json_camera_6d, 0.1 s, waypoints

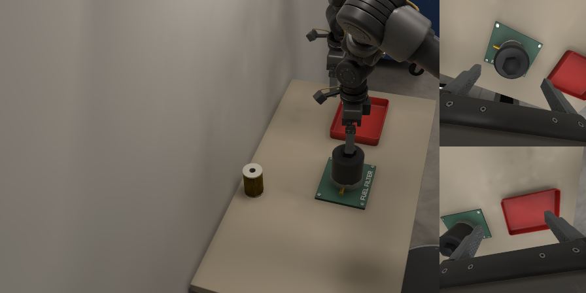R 346 -194 1622, 10 73 68, 34 -67 66, 110. L 345 -34 1462, 10 73 67, 19 -68 71, 110. Camera 1187, -10 -73 -68
{"right": {"position": [0.346, -0.194, 1.622], "rotation": [-0.934, -0.164, 0.317, 0.342, -0.666, 0.662], "gripper": 0.110}, "left": {"position": [0.345, -0.034, 1.462], "rotation": [-0.976, -0.061, 0.209, 0.194, -0.677, 0.710], "gripper": 0.110}}

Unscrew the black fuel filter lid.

{"right": {"position": [0.346, -0.194, 1.621], "rotation": [-0.935, -0.163, 0.314, 0.339, -0.665, 0.666], "gripper": 0.110}, "left": {"position": [0.346, -0.034, 1.462], "rotation": [-0.971, -0.077, 0.225, 0.217, -0.676, 0.704], "gripper": 0.110}}
